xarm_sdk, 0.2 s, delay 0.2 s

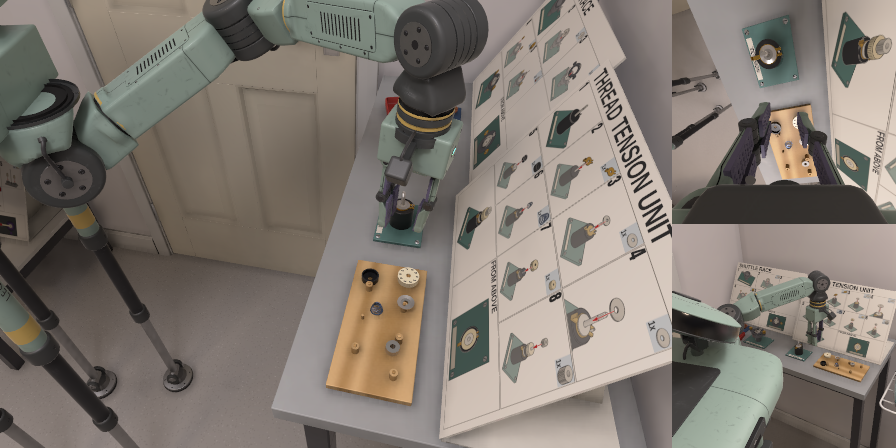R 745 -139 101, -5 3 -100, 88 -47 -6, 34. Camera 642 -589 529, 1 71 -70, 100 -4 -2
arm.set_servo_cartesian([744.6, -139.1, 101.4, -176.5, 0.1, 61.8])
arm.set_gripper_position(240)

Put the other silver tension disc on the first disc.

arm.set_servo_cartesian([742.4, -176.2, 100.0, -178.5, -1.0, 95.4])
